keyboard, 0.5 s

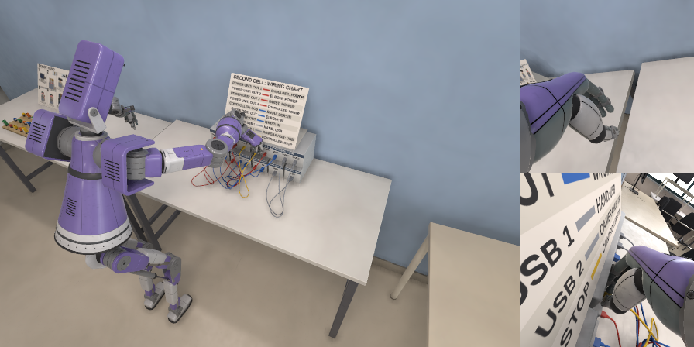R -49 987 1200, 6 99 10, 87 0 -50, 5, tips 10 35 124, 24 55 126, 8 56 125, -10 43 56. L -725 921 1368, 9 100 4, 22 2 -98, 25, tips 15 -27 125, 23 -67 126, 6 -67 125, -10 -40 66. Base. Camera 1113, -2 69 72, 100 3 0

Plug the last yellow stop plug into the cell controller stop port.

R> z7 thumb -5 -33 13 index 4 19 7 middle 3 16 7
